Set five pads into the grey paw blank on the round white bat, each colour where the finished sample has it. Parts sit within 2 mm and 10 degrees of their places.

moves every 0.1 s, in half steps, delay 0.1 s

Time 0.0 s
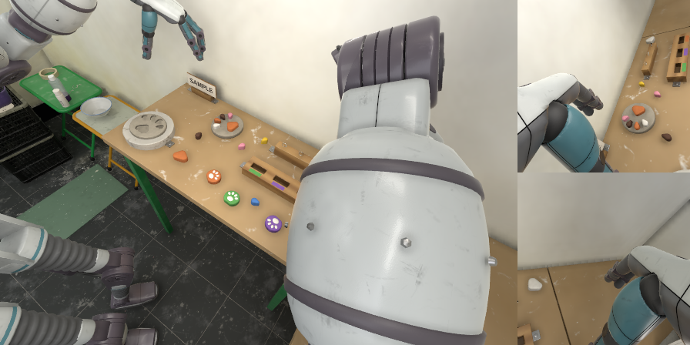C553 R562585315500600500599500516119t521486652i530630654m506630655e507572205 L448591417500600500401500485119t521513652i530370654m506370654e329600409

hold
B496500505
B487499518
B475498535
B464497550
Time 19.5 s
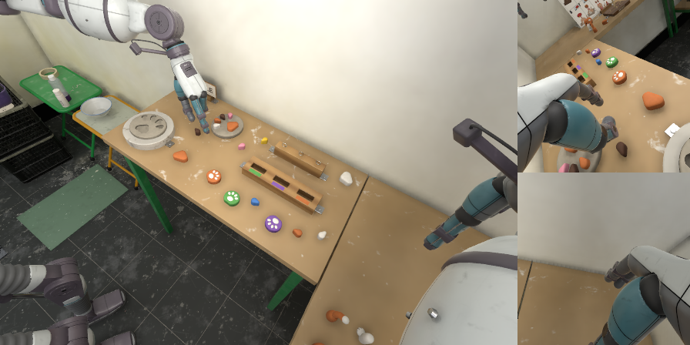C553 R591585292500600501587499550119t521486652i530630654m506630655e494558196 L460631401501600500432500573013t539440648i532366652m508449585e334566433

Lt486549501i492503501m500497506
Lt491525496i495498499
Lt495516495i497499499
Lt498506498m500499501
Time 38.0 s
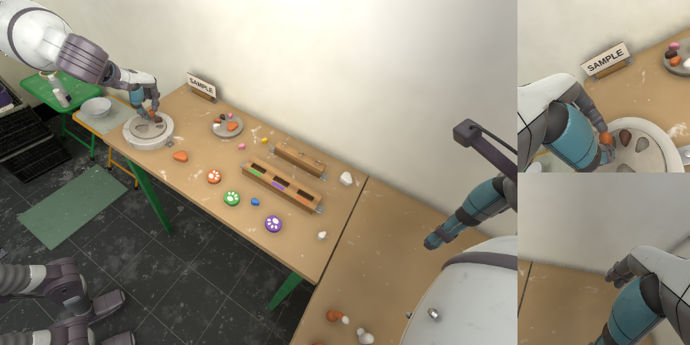C553 R591585292500600501587499550119t521486652i530630654m506630655e494558196 L422635407500600500464500407008t521461653i523421654m509445579e307571428

L500506500500498500500
L500510500500496500500
L500510500
L502510499
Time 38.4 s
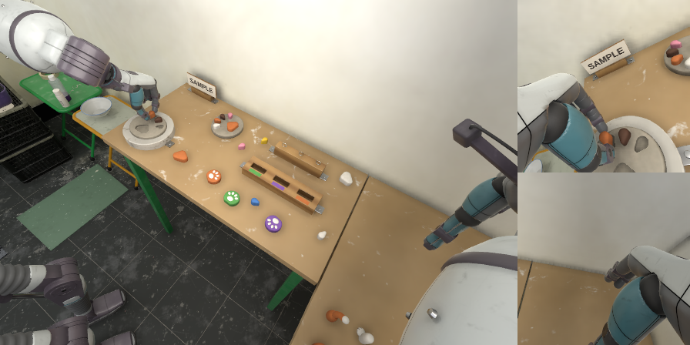C553 R591585292500600501587499550119t521486652i530630654m506630655e494558196 L422636407500600500466501406008t521461653i523421654m509445579e307572428

L502508499
L500506500
hold
hold
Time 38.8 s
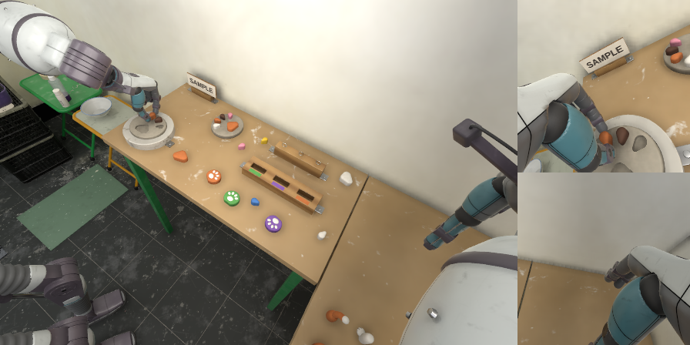C553 R591585292500600501587499550119t521486652i530630654m506630655e494558196 L422637407500600500466501406008t521461653i523421654m509445579e307573427

Lt501494499i501506499m500499500
Lt500498500i500502500m500499500
Lt500501500i500500499m500501500
Li500500499m500501500
Lt500502500i500500499
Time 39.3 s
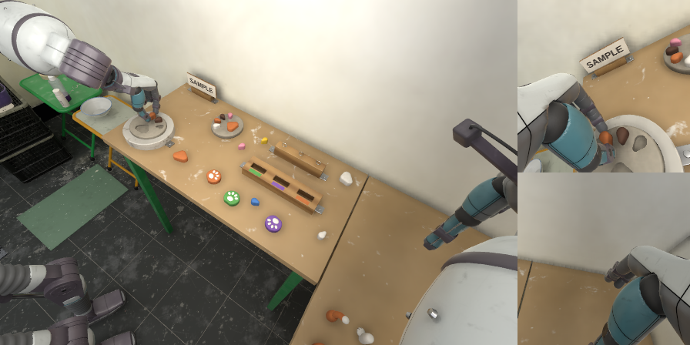C553 R591585292500600501587499550119t521486652i530630654m506630655e494558196 L422637407500600500466500406009t521462653i523419655m509445579e307573427

Li500499500
Lt500504500i500497500
Lt500510500i499493500m500500504
Lt500512500m500500507
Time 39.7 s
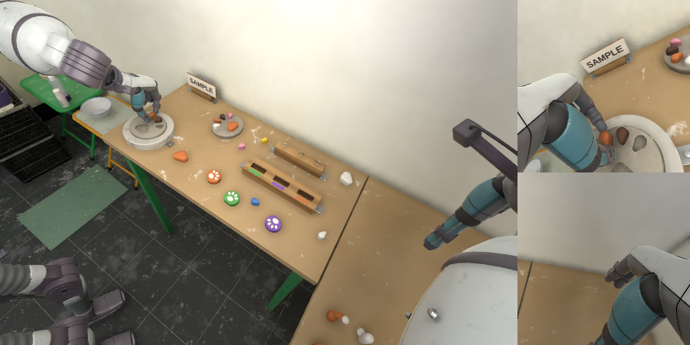C553 R591585292500600501587499550119t521486652i530630654m506630655e494558196 L422637407500600500466500406013t521464653i523417654m509445579e307573427

L500500500t500510500m500500507
L500498500t500507500i500500501m500500508
L500490500t500501500m500500507
L500478500t500497500
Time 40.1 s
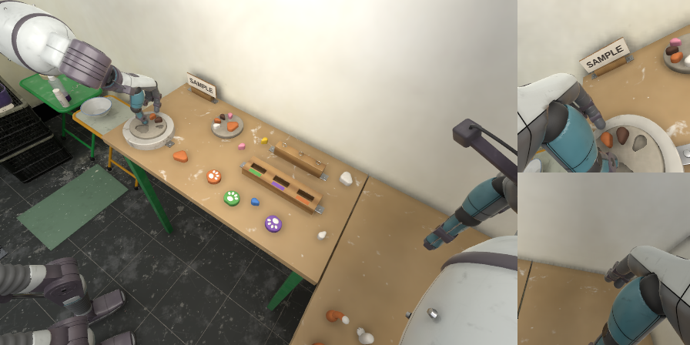C553 R591585292500600501587499550119t521486652i530630654m506630655e494558196 L422637407500600500466500406026t521475653i522412654m509446587e307573427

L503464498
L510458494500502500500t500498501i500502500m499500501
L526470482500504500500t500497501
L543490467500506500500t500497500i500505499e548530494
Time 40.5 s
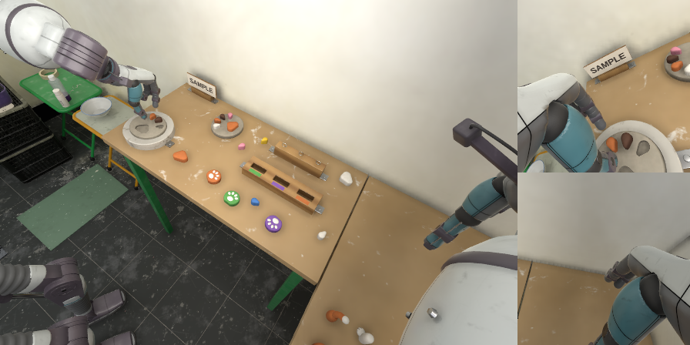C553 R591585292500600501587499550119t521486652i530630654m506630655e494558196 L423630406501600501465501406023t521473653i522413655m509446592e308571428

L563500453501510502500i500501500
L580500443500514500500
L587502436500514500500
L588500433500514500500e601550474
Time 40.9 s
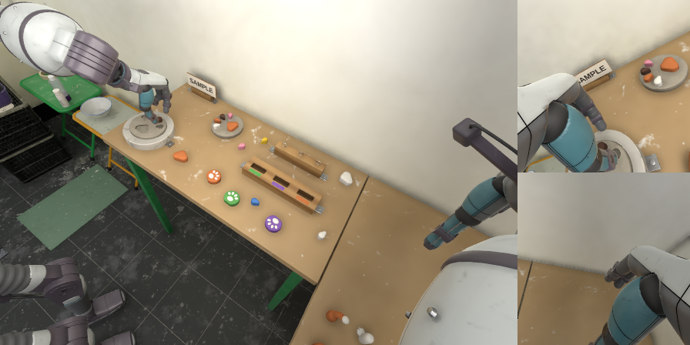C553 R591585292500600501587499550119t521486652i530630654m506630655e494558196 L438629395500600500457500410019t521470653i523415655m508446592e328584424

L588498433500514500500e600540472
L586498434500514500500e597536467
L586500434500514500500e596530466
L586502434499514498500e593526465
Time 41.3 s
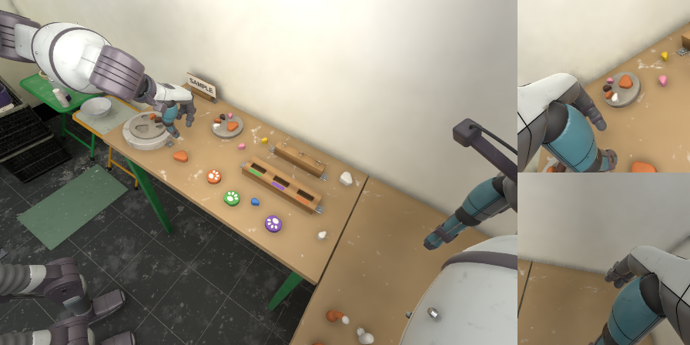C553 R591584292500600501587499550119t521486652i530630654m506630655e494558196 L458629381500600500448500415019t521470653i523415655m508446592e350592417

L588500433499514498500e591520461
L589498435501514497500e589516458
L587498436501514497500e586510457
L585502435499514498500e583508455
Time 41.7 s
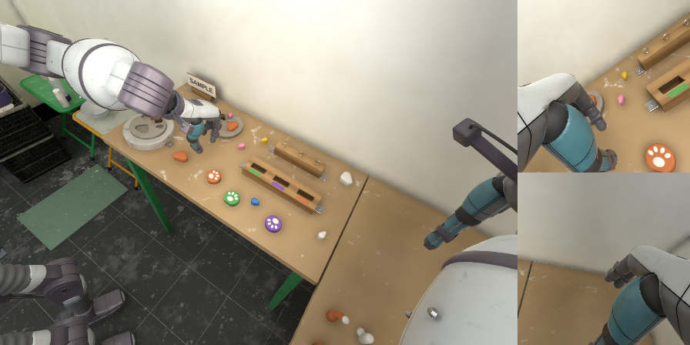C553 R591584292500600501587499550119t521486652i530630654m506630655e494558196 L475629368500600500440500420019t521470653i523415655m508446592e365595411

L586500434499514498500e582504453
L586500434499514498500e581500452
L586502434499514498500e578498451
L586500434501514497500e577494449
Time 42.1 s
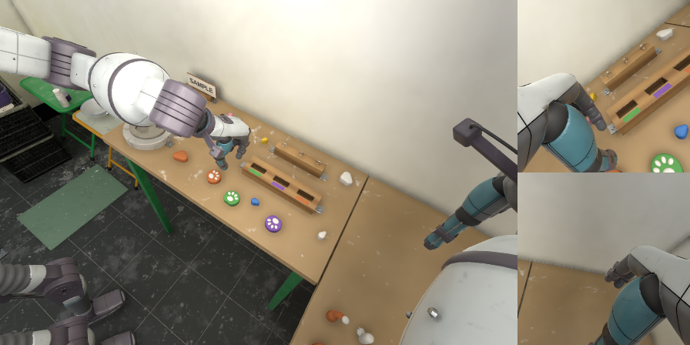C553 R591585292500600501587499550119t521486652i530630654m506630655e494558196 L494629354499600500432500427019t521470653i523415655m508446592e384596401

L586500434501514497500e573490447
L586500434499514498500e571488443
L587498436499514498500e568484443
L586502434499514498500e567484441
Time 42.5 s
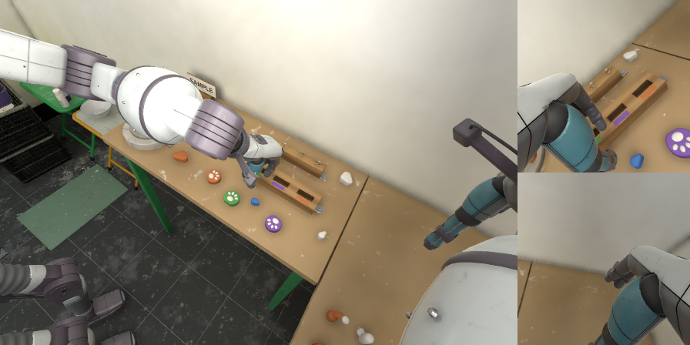C553 R591585292500600501587499550119t521486652i530630654m506630655e494558196 L514629339499600501425500434019t521470653i523415655m508446592e401594389

L587502436499514498500e564482440
L587502436498512497500e562480437
L587498436500512496500e560474433
L585500435501514497500e557472431
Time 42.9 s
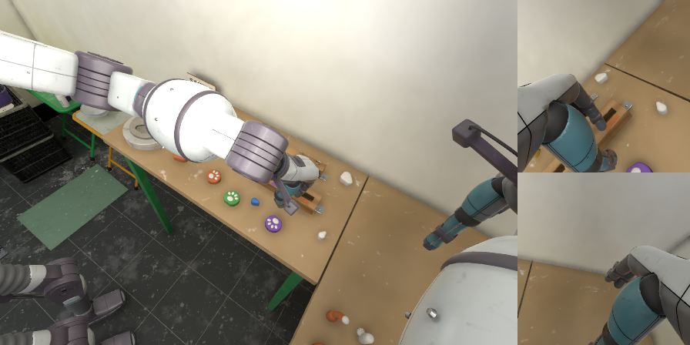C553 R591585292500600501587499550119t521486652i530630654m506630655e494558196 L536629323499600500418499443019t521470653i523415655m508446592e421587371

L577508442499514498500e550472435
L568516450498510497500e546456456
L548534467500506496500e537452480
L527546484500504496500e523464496
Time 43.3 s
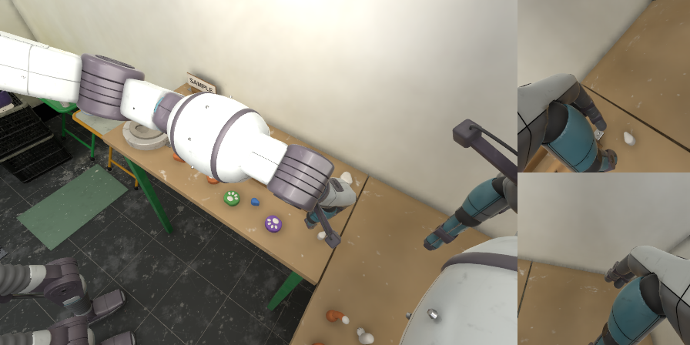C553 R591585292500600501587499550119t521486652i530630654m506630655e494558196 L552631311499600501413500450019t521470653i523415655m508446592e432578359

L510544497e509482504
L501526502e502490508
L498514504
hold
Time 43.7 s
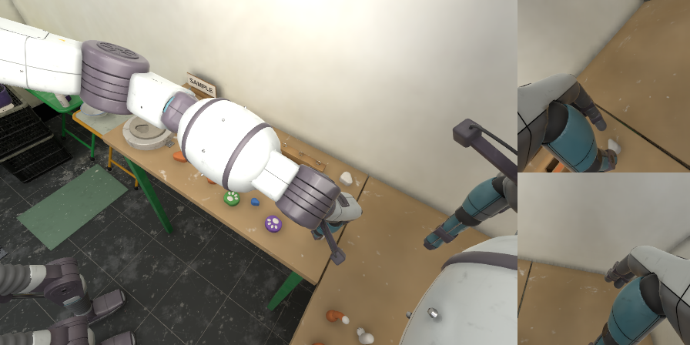C553 R591585292500600501587499550119t521486652i530630654m506630655e494558196 L554639309500600501412501452019t521470653i523415655m508446592e433575359

hold
hold
L501510502500498500500e503494498
L502518503500496500500e505492497
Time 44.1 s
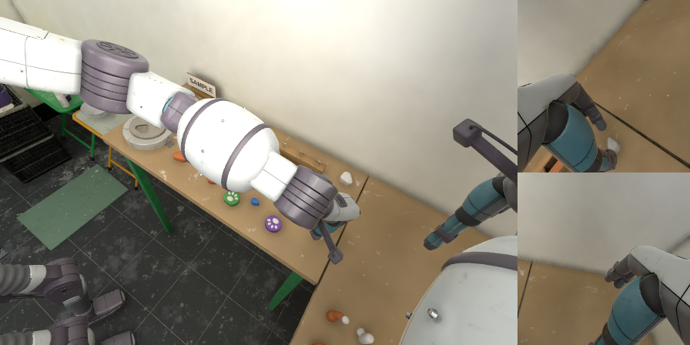C553 R591585292500600501587499550119t521486652i530630654m506630655e494558196 L554640310501600500413501451019t521470653i523415655m508446592e433575360

L501522502e505492497
L500522500e505494497
L502516499e502498496
L500512500e501502497
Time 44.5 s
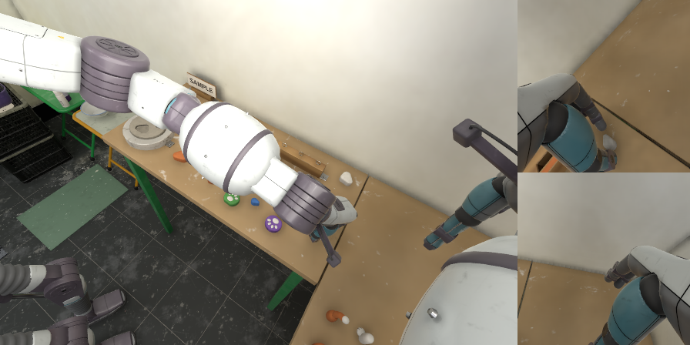C553 R591585292500600501587499550119t521486652i530630654m506630655e494558196 L554644310501600501413501450019t521470653i523415655m508446592e434574359

hold
hold
L500500500t500499500i500503500
Lt500495500i501506500
L500502500t500492500i501506500
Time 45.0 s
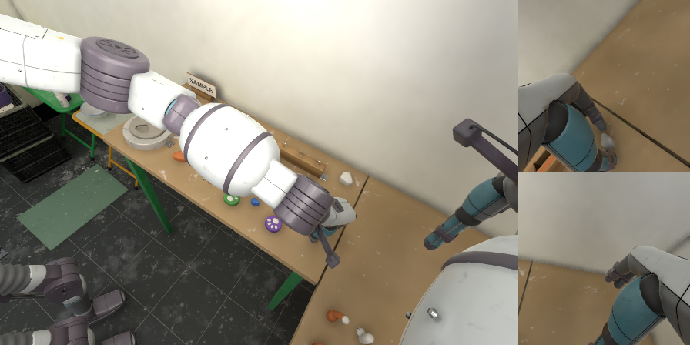C553 R591585292500600501587499550119t521486652i530630654m506630655e494558196 L554645310501600501413501450019t521470653i523415655m508446592e434574359

Lt500490500i501506500
Lt500496500i500506500
Lt500500499i500503499
Lt500497499i500506498m500500499
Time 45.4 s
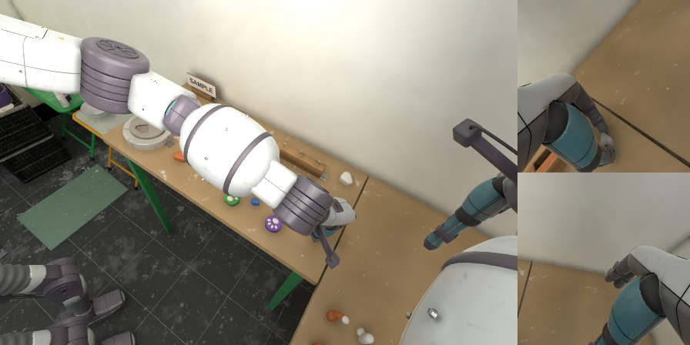C553 R591585292500600501587499550119t521486652i530630654m506630655e494558196 L554646310501600501413501450009t521463654i523421656m508446592e434574359

Lt501492498i501508497m501500496
Lt501490498i501508498
Li501509498m500500496
Lm500500496
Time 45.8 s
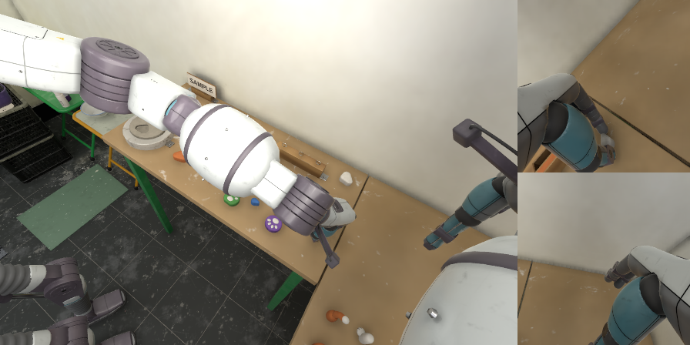C553 R591585292500600501587499550119t521486652i530630654m506630655e494558196 L554646310501600501413501450008t522463653i523423655m509446589e434574359

Lm500500496
Lm500500496
L500498500
L500490500m500500496
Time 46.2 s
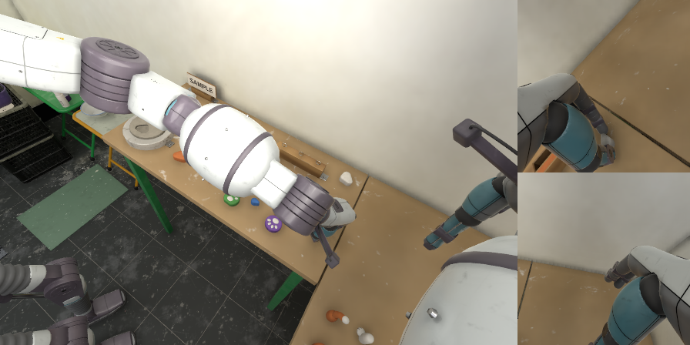C553 R591585292500600501587499550119t521486652i530630654m506630655e494558196 L554646310501600501413501450008t522463653i523423655m509446585e434574359

L500476500
L495450503m500500496
L487430510500504500500
L470436523498512501500m500499498e485474565
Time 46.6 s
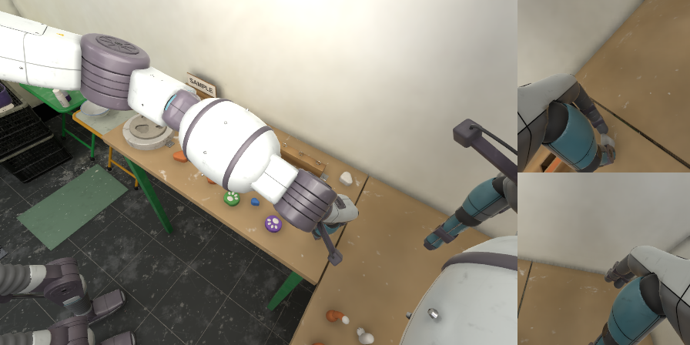C553 R591585292500600501587499550119t521486652i530630654m506630655e494558196 L554638310501600501413501450009t522463653i523423655m509445580e434571364

L450454537499520503500e468480587
L431478553499526503500e448494604
L419494560498532501500e431500614
L413500564498534501500e421500613
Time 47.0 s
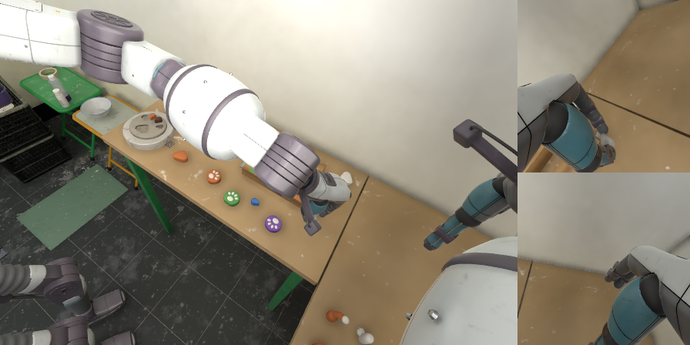C553 R591585292500600501587499550119t521486652i530630654m506630655e494558196 L542629319501600501406501465009t522463653i523423655m509445578e423569385

L410500564499534503500e417494606
L410502564499534503500e413490599
L410502564499534503500e410486594
L411502565498534504500e408480588
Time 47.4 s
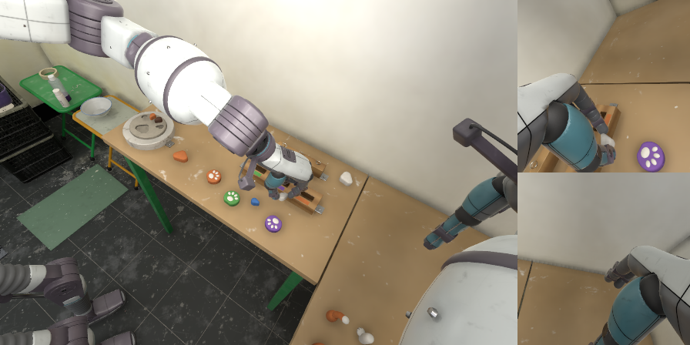C553 R591585292500600501587499550119t521486652i530630654m506630655e494558196 L524629331502600501401502487009t522463653i523423655m509445578e409568402

L411502565498534504500e405476583
L411500565498534501500e404470577
L411502565498536501500
L411502565498536504500
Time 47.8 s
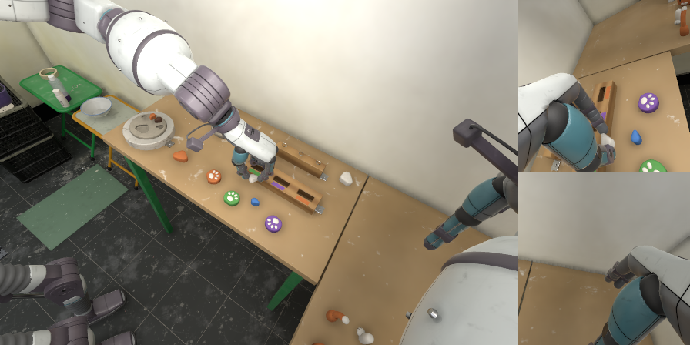C553 R591585292500600501587499550119t521486652i530630654m506630655e494558196 L502629346502600501401502516009t522463653i523423655m509445578e383561423

L411500565498534504500
L411500565499534503500e406456550
L410502564499534503500e409454543
L411500565497534502500e409458536
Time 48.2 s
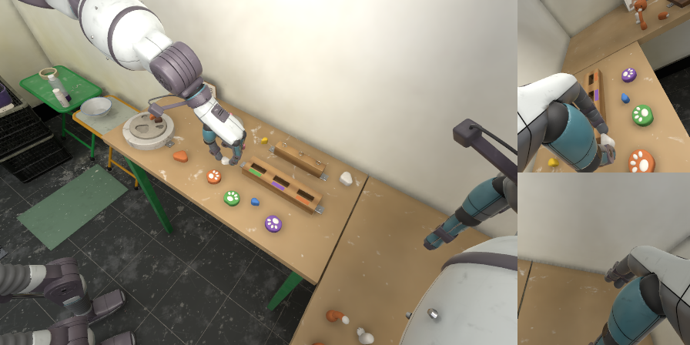C553 R591585292500600501587499550119t521486652i530630654m506630655e494558196 L485629358501600501407501538009t522463653i523423655m509445578e368555431

L411502565498534504500e410464529
L411502565499534503500e413468522
L411500565499534503500e414472517
L411502565498534504500e417480513
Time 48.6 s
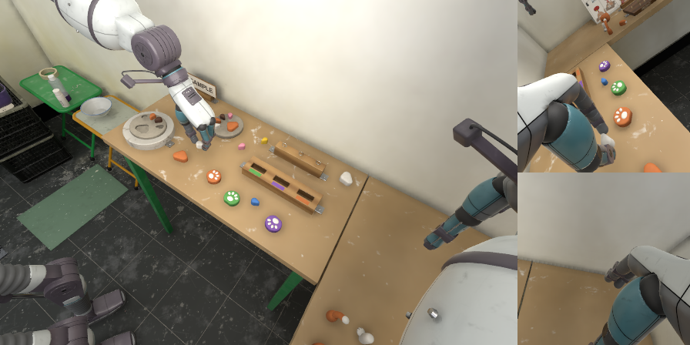C553 R591584292500600501587499550119t521486652i530630654m506630655e494558196 L466629371502600501420501560009t522463653i523423655m509445578e348547438

L411500565498536504500e421484508
L411502565499536503500e423486504
L413500564498534501500e428484501
L410502564499534503500
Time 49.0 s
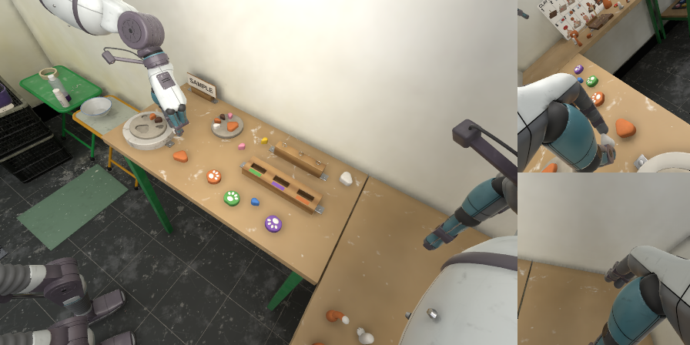C553 R591584292500600501587499550119t521486652i530630654m506630655e494558196 L444629387502600501441500581009t522463653i523423655m509445578e326542439

L411502565499534503500
L414502563499532503500
L418502558499532503500
L436500548499526503500
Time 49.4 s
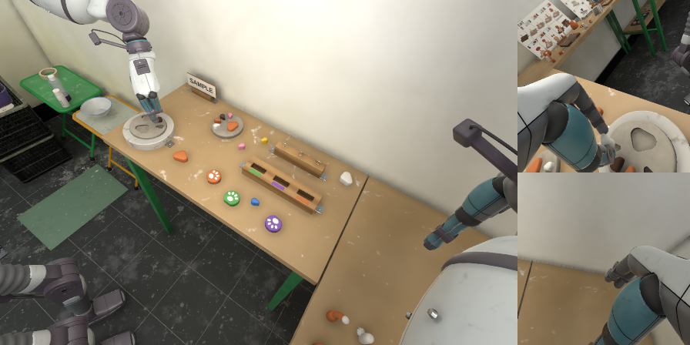C553 R591585292500600501587499550119t521486652i530630654m506630655e494558196 L425629400502600500463501593009t522463653i523423655m509445578e312539438

L453506535499518503500
L473518521502510503500
L489528509502504503500e505500501
L497526502
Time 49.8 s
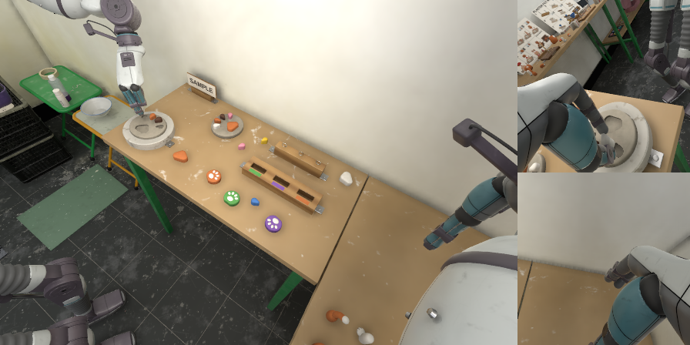C553 R591585292500600501587499550119t521486652i530630654m506630655e494558196 L416631406501600500474500596009t522463653i523423655m509445578e309539438

L501520502
hold
hold
L500500500
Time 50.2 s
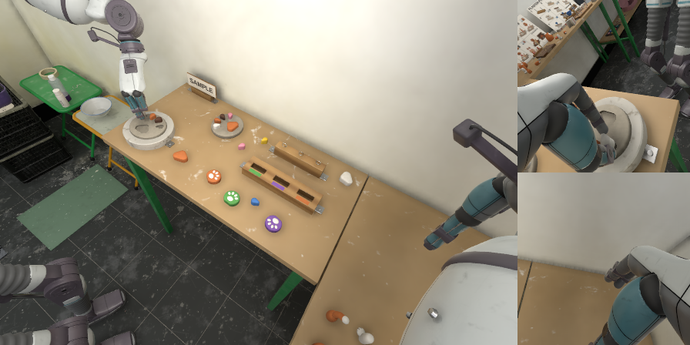C553 R591585292500600501587499550119t521486652i530630654m506630655e494558196 L416635406500600500474500597009t522463653i523423655m509445578e310539438

hold
hold
hold
L501500502500502500500
L503502501
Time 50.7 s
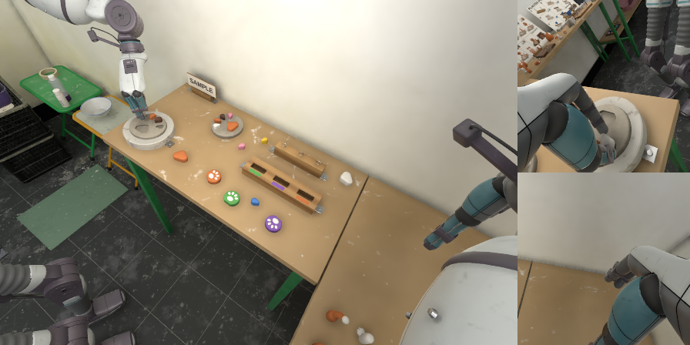C553 R591585292500600501587499550119t521486652i530630654m506630655e494558196 L416635406500600500474500597009t522463653i523423655m509445578e311539438

L503504501
L502506499
L500508500
L500508500
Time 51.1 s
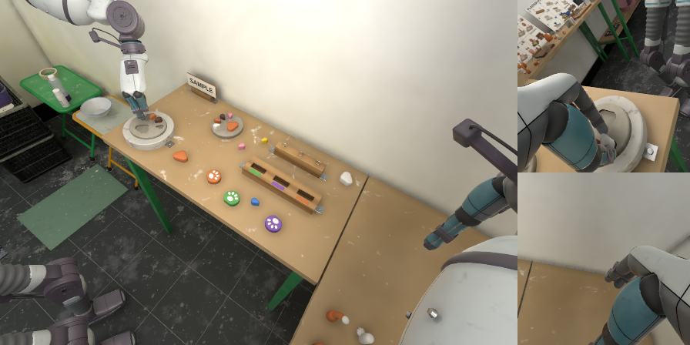C553 R591585292500600501587499550119t521486652i530630654m506630655e494558196 L416636407500600500475500597009t522463653i523423655m509445578e311540438

L500506500
L500506500
hold
hold
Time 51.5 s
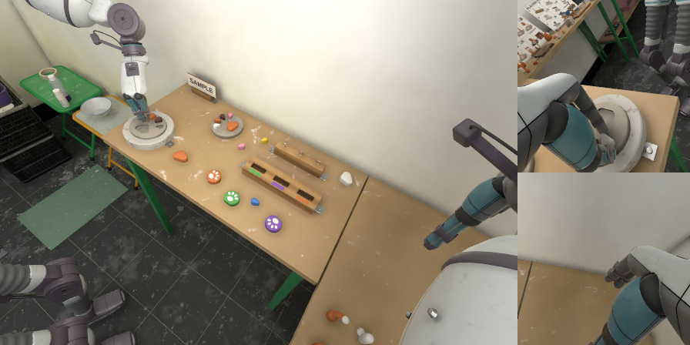C553 R591585292500600501587499550119t521486652i530630654m506630655e494558196 L416637407500600500475500597009t522463653i523423655m509445578e312540438

Lt500493498i501506498
Lt500498499i500502499
Lt500501500i500499500
L500500500
Li500499500
